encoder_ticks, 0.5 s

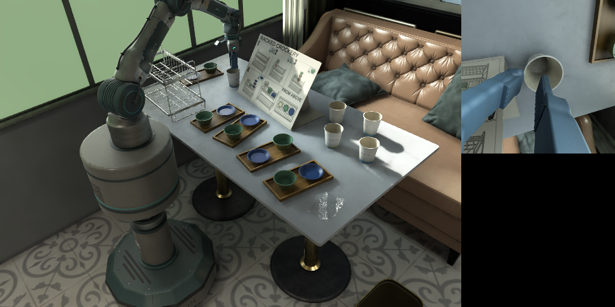R joints -15 47 75 7 51 41, 695 203 877, 8 12 -99, 50 85 15, 22. Torso joints 120. Base. Camera -389 -1217 1717, 46 64 -62, 78 -63 -7
1877,2588,2899,2129,2633,2519,22,120,0,0,2048

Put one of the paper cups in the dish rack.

1884,2573,2932,2132,2619,2503,22,120,0,0,2048
